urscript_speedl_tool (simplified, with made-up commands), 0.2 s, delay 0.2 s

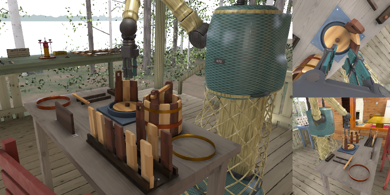R -83 275 1212, 2 100 3, 43 -4 90, 34. Base. Camera 1271, 0 32 95, 100 -1 0

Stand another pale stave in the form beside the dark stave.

speedl(in_tool([-0.042, -0.237, 0.003, 0.01, -0.02, 0.28]), a=5)
rq_move(177)
set_base([0.000, 0.000, 0.00])
